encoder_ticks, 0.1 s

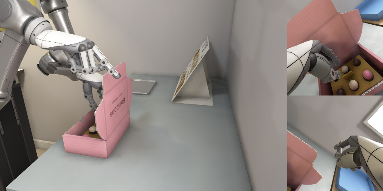R joints 8 9 -12 144 0 -96 15, 513 -229 261, 29 5 -96, 96 6 29, 0, tips 27 85 102, 30 115 134, 6 43 70, -11 41 64. L joints 17 5 -66 113 -21 -94 63, 447 -74 106, 10 -4 -99, -99 10 -10, 15, tips 16 -35 135, 26 -66 136, 6 -66 136, -11 -44 71. Torso joints 833. Base. Camera 773 -688 431, -25 89 -38, 97 26 -2
2139,2153,1910,3684,2046,953,2224,0,27,85,102,30,115,134,6,43,70,-11,41,64,2242,2110,1297,3335,1808,975,2763,15,16,-35,135,26,-66,136,6,-66,136,-11,-44,71,833,0,0,2048

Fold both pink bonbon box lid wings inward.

2061,2164,1839,3668,1981,1163,2249,0,27,85,102,31,119,131,6,43,69,-11,41,64,2223,2187,1259,3374,1747,1094,2782,15,16,-35,135,26,-66,136,6,-66,136,-11,-43,71,833,0,0,2048
